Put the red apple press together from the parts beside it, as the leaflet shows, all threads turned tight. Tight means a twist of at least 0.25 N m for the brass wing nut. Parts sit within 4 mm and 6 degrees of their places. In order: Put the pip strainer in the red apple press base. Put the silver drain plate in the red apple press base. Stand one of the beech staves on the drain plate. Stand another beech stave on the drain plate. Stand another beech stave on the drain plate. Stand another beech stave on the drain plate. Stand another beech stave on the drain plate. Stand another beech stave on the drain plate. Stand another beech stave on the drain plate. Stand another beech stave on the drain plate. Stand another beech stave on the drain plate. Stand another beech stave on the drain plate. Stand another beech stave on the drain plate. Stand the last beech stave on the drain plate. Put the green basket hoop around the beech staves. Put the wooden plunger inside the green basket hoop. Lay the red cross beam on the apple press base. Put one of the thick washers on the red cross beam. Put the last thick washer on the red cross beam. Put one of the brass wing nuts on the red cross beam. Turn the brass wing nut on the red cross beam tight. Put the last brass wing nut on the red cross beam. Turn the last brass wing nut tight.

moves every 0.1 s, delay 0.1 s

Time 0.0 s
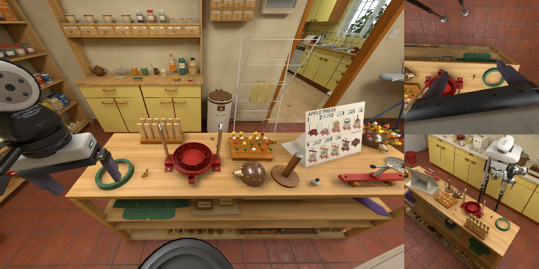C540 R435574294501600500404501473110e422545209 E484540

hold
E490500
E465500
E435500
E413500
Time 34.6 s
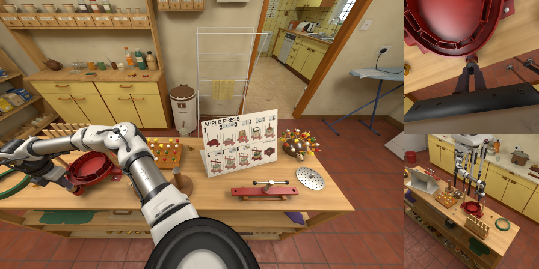C544 R356642320500600500598500482012e446573320 E500544

R501509504
R500510504
R500509502
R500506500
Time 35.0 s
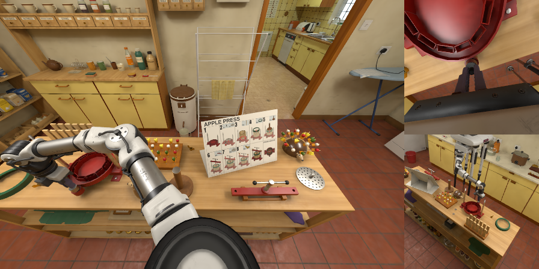C544 R356646321500600500598500482012e446575320 E500544

R500503500
R500501500
hold
hold
R500505500
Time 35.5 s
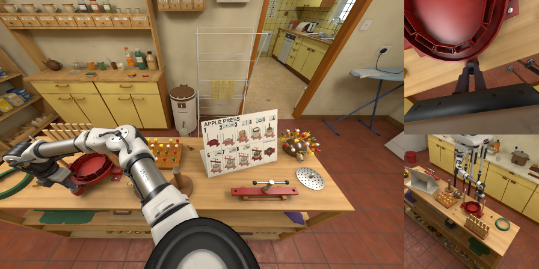C544 R356647321500600500598500482012e446576320 E500544

R500509500
R500510500
R500508500
R500506500
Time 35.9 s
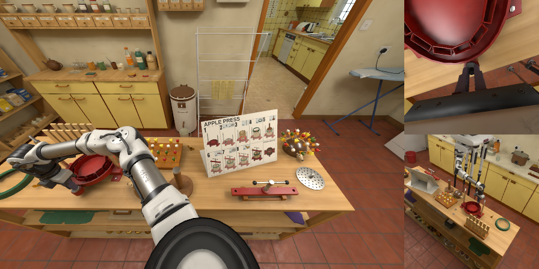C544 R356651321500600500598500482012e445578320 E500544

hold
hold
R500502500500500500516
hold
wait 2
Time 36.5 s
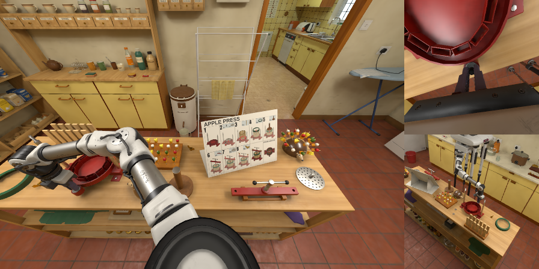C544 R356651321500600500598500482012e445578320 E500544

hold
hold
R500495500
R500487500
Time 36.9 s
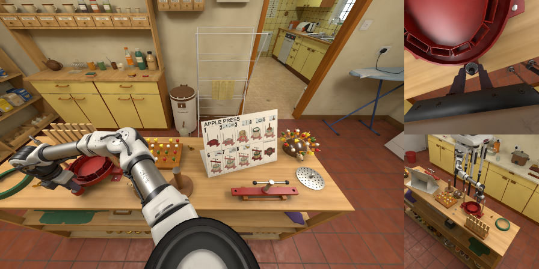C544 R356651321500600500598500482028e445578320 E500544

R501475501
R504462502
R510455502
R518454504
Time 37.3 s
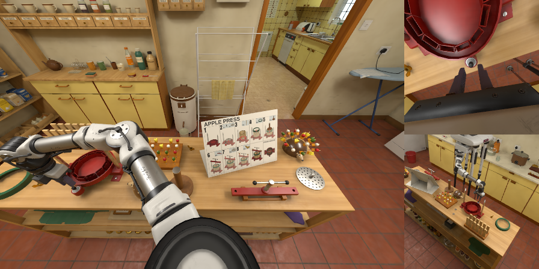C544 R358636322500600500598500482028e449570322 E500544

R529460507500501500514
R541468510
R551478513
R557489514
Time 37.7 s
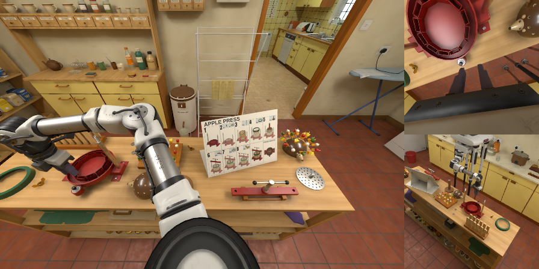C544 R375622326499600501598501482043e466560330 E500544

R561498515499501499500
R562503515
R563505515
R563505515e562500506
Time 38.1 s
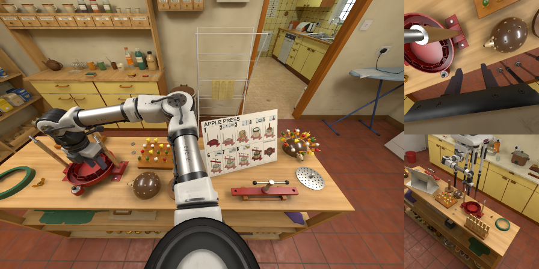C544 R401622332499600500598501481042e492557336 E500544

R563504515e562500501
R562504516500501500500e561502497
R562505516e561501492
R562505515e559501487
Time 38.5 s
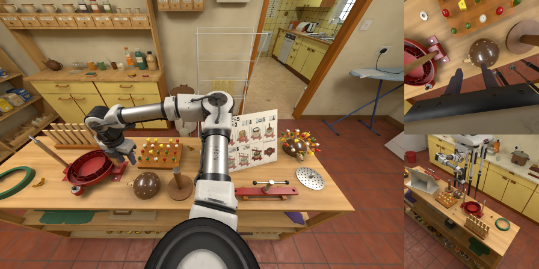C544 R429624339499600501598501480042e519557334 E500544

R562504515499501499500e558502483
R562504515
R562504514
R562504513
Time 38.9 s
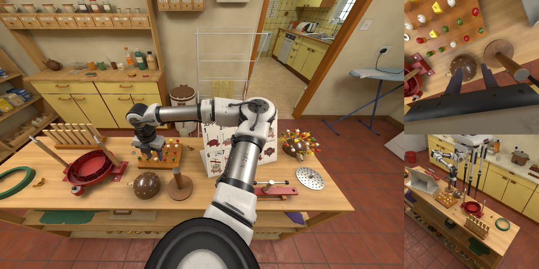C544 R456626345500600500598500479042e544558325 E500544

R562504513500501500500
R563504511
R563504509
R563504508
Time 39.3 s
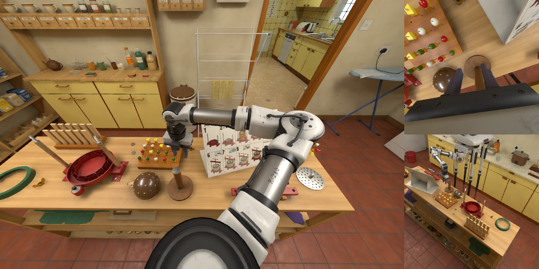C544 R484627350499600500598501478042e565560309 E500544

R563504506500501499500e535508460
R563504505
R563504504
R563504502501501500500
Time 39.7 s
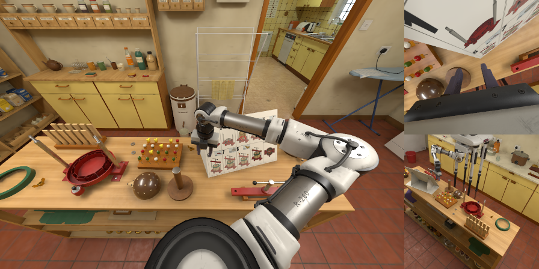C544 R512629352500600500597500477042e579563291 E500544

R563504500
R563504498
R563504497
R563504496500501499500
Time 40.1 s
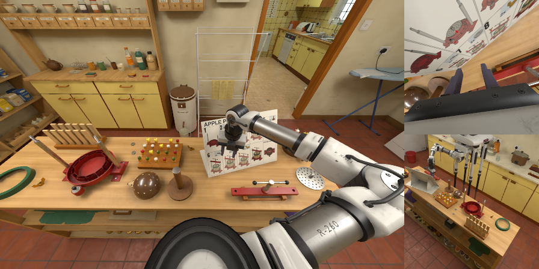C544 R540631351499600500597501476042e587565273 E500544

R564504495
R564504495
R564504495500501500500
R563504494
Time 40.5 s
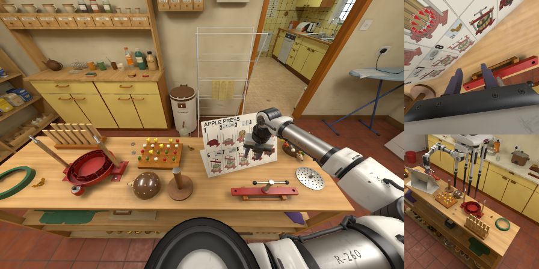C544 R568633348499600500597501475042e590567260 E500544

R563504494e503508483
R564504494500501499500e502508489
R564504495e501506492
R564504495e501508498
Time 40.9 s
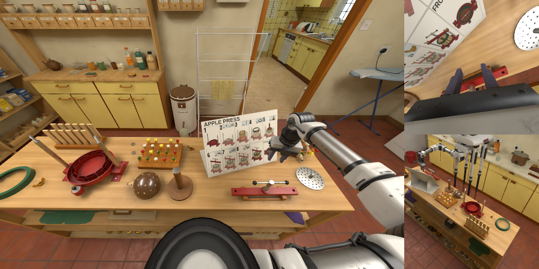C544 R596634345499600500597501474042e591570255 E500544

R563504494e501508503
R562504494500501499500
R561505495
R558507496
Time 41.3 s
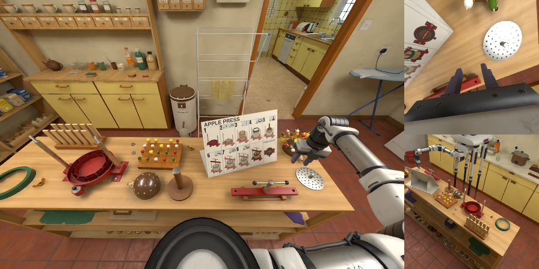C544 R623637342499600500596501473042e591574258 E500544

R552510497
R545515497
R532518498501501499500
R515518500
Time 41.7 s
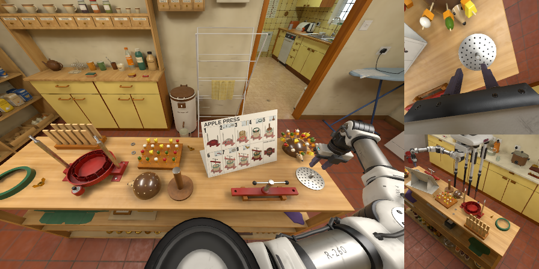C544 R642643339499600500596501473042e590578266 E500544

R504514502500500499500
R501508502
hold
R499501501
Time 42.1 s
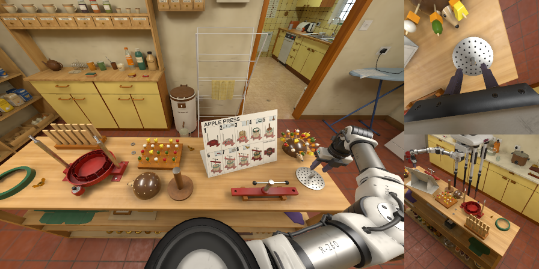C544 R644647340500600500596500472042e589580268 E500544

hold
hold
hold
R500508499
R501517498
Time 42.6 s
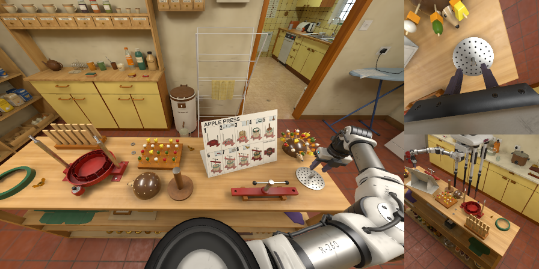C544 R644647340500600500596500473042e589581268 E500544

R502525497
R502528498
R500525499
R500518500
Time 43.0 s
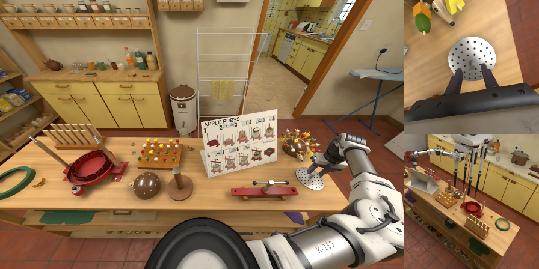C544 R644658339500600500596500473042e589587268 E500544

R500511500
R500506500
hold
hold
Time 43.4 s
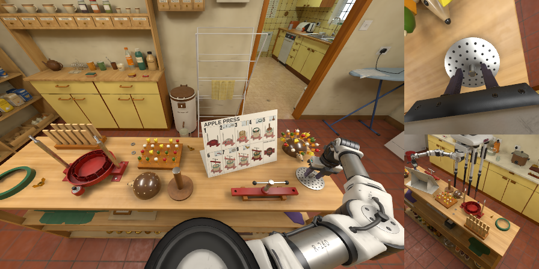C544 R644662339500600500596500473042e589588269 E500544

R501499500500500500464
hold
R500500500
hold
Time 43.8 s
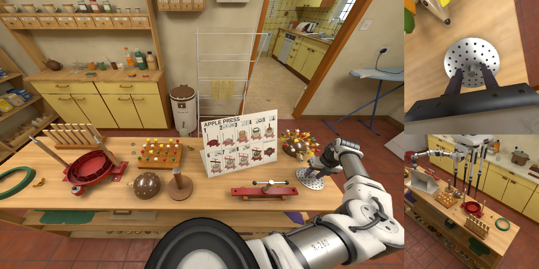C544 R644662339500600500596500473037e589588269 E500544

hold
hold
hold
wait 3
R500493500
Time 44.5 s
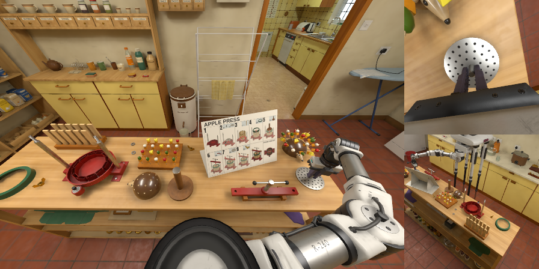C544 R644662339500600500596500473015e589588269 E500544

R500483500
R500467500
R500453500
R500444500
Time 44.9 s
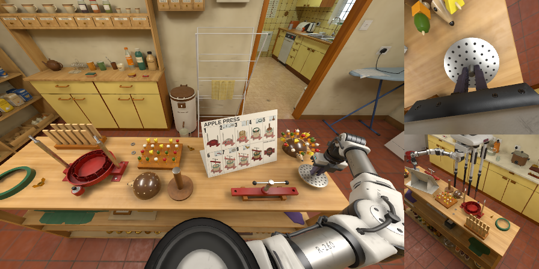C544 R644649339500600500596500472015e589582267 E500544

R500441500
R500440500
R500441500
R500446500
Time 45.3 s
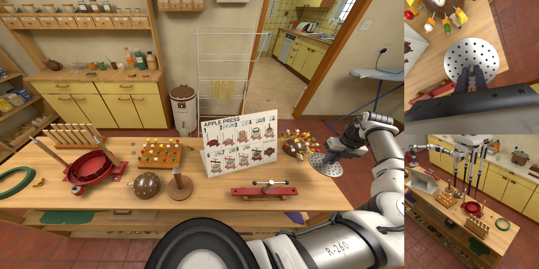C544 R644624339500600500596500473015e589569267 E500544

R501452500
R500466500
R500480500
R500491500
